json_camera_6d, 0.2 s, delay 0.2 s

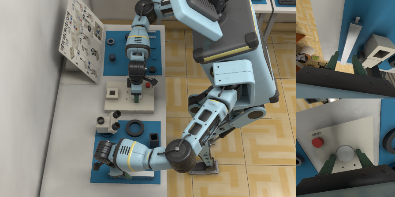R -56 -20 1850, -2 55 83, -1 83 -55, 66. L -83 313 1609, 41 51 75, 2 -83 55, 42. Base. Camera 1585, 1 -55 -84
{"right": {"position": [-0.056, -0.020, 1.850], "rotation": [1.000, 0.022, 0.011, -0.013, 0.833, -0.553], "gripper": 0.066}, "left": {"position": [-0.083, 0.313, 1.609], "rotation": [-0.910, 0.209, 0.357, 0.025, -0.834, 0.551], "gripper": 0.042}, "base": [0.000, 0.000, 0.000]}

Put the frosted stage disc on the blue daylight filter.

{"right": {"position": [-0.055, -0.030, 1.845], "rotation": [0.999, 0.037, 0.001, -0.031, 0.833, -0.552], "gripper": 0.066}, "left": {"position": [-0.083, 0.313, 1.609], "rotation": [-0.910, 0.209, 0.357, 0.025, -0.834, 0.551], "gripper": 0.042}, "base": [0.000, 0.000, 0.000]}
